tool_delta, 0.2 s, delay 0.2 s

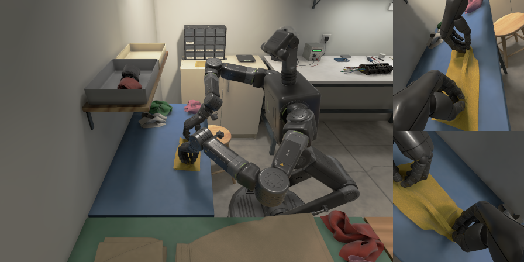R -24 720 1022, -2 100 -1, -98 -2 -20, 0, tips 15 42 123, 21 57 125, 4 54 125, -12 52 121, -28 54 109. L -23 722 855, -1 100 2, 50 2 -86, 0, tips 15 -41 123, 21 -56 125, 4 -55 124, -13 -53 122, -28 -54 109. Base. Camera 1538, 0 55 84, 100 0 0

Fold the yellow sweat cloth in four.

R500495502500500500514t500489502i500505500m500509501r500510500l500510500 L500506501500500500519t500513502i500491500m500489501r500490500l500489500
